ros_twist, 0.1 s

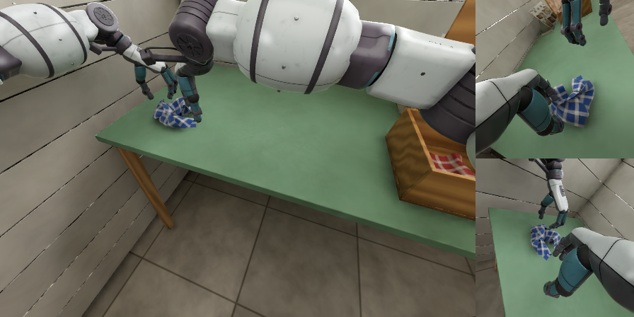R 694 299 135, 0 -1 -100, 78 62 0, 70, tips 22 13 153, 30 103 155, 6 103 155. L 818 512 83, 0 0 -100, -46 89 0, 50, tips 21 -23 153, 30 -93 155, 6 -93 155. Base. Camera 252 25 440, 66 21 -72, 30 -95 0

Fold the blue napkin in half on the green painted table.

right_twist: {linear: {x: 0.000, y: 0.000, z: 0.000}, angular: {x: 0.00, y: 0.00, z: 0.00}}
right_gripper: {position: 0.070}
right_thumb: {thumb_x: 0.000, thumb_y: 0.000, thumb_z: 0.000}
right_index: {index_x: 0.000, index_y: 0.000, index_z: 0.000}
right_middle: {middle_x: 0.000, middle_y: 0.000, middle_z: 0.000}
left_twist: {linear: {x: -0.006, y: 0.002, z: -0.083}, angular: {x: 0.00, y: 0.00, z: 0.00}}
left_gripper: {position: 0.050}
left_thumb: {thumb_x: 0.000, thumb_y: 0.000, thumb_z: 0.000}
left_index: {index_x: 0.000, index_y: 0.000, index_z: 0.000}
left_middle: {middle_x: 0.000, middle_y: 0.000, middle_z: 0.000}
cmd_vel: {linear: {x: 0.000, y: 0.000}, angular: {z: 0.00}}
